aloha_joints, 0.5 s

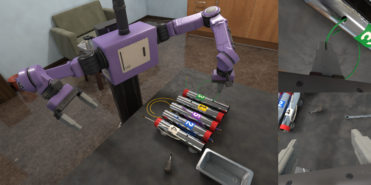R joints 100 111 109 124 93 86 -44, 411 -393 308, 58 40 -71, 57 -82 0, 94. L joints 114 49 59 99 72 100 -38, 509 262 104, -7 10 -99, -78 -63 0, 2. Torso joints 695. Base. Camera 881 -415 737, -67 36 -65, 56 82 -13
[1.996, 0.852, 1.033, 1.721, 1.262, 1.743, -0.663, 0.02, 1.742, 1.935, 1.901, 2.157, 1.620, 1.499, -0.766, 1.00, 0.695, 0.000, 0.000, 0.000]

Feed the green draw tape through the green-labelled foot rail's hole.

[1.993, 0.782, 1.011, 1.677, 1.261, 1.766, -0.771, 0.48, 1.742, 1.936, 1.901, 2.155, 1.622, 1.499, -0.768, 1.00, 0.695, 0.000, 0.000, 0.000]
